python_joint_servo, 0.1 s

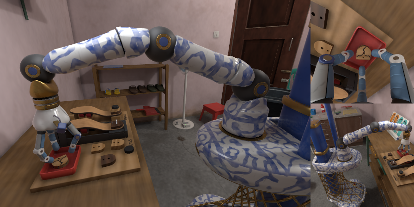R joints -8 61 12 46 -10 73 -2, 678 139 65, 1 1 -100, 95 32 1, 50, tips 0 -33 146, 30 17 146, -28 16 146. Torso joints 478. Base. Camera 365 540 375, 3 -94 -35, -100 -3 -1
arm.servo_j([-0.140, 1.061, 0.205, 0.803, -0.181, 1.282, -0.032])
arm.gripper.move(0.050)
arm.move_thumb(0.000, -0.033, 0.146)
arm.move_index(0.030, 0.017, 0.146)
arm.move_middle(-0.028, 0.016, 0.146)
torso.move(0.478)
base.move(0.000, 0.000, 0.000)

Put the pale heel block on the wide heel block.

arm.servo_j([-0.076, 0.945, 0.243, 1.017, -0.205, 1.195, -0.216])
arm.gripper.move(0.054)
arm.move_thumb(0.000, -0.035, 0.146)
arm.move_middle(-0.030, 0.017, 0.146)
